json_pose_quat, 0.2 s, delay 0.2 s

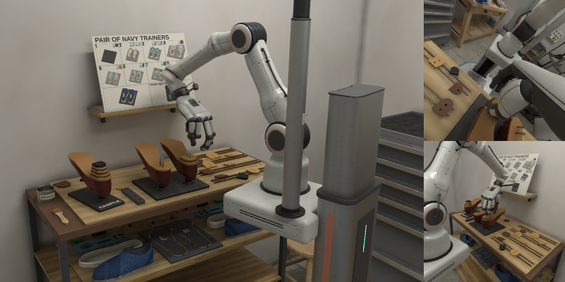R 482 -22 180, 1 2 -100, -100 4 -1, 43, tips 22 35 176, 33 100 178, 9 100 177, -14 57 92, -30 56 84. Base. Camera -719 1252 717, 64 -72 -29, -75 -67 0
{"arm": {"position": [0.482, -0.022, 0.180], "rotation": [0.010, -0.691, 0.723, 0.003], "gripper": 0.043, "thumb": [0.022, 0.035, 0.176], "index": [0.033, 0.100, 0.178], "middle": [0.009, 0.100, 0.177], "ring": [-0.014, 0.057, 0.092], "little": [-0.030, 0.056, 0.084]}, "base": [0.000, 0.000, 0.000]}

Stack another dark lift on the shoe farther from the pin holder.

{"arm": {"position": [0.462, -0.070, 0.132], "rotation": [0.005, -0.840, 0.543, 0.004], "gripper": 0.036, "thumb": [0.022, 0.042, 0.175], "index": [0.033, 0.096, 0.177], "middle": [0.009, 0.096, 0.177], "ring": [-0.014, 0.058, 0.089], "little": [-0.030, 0.056, 0.081]}}
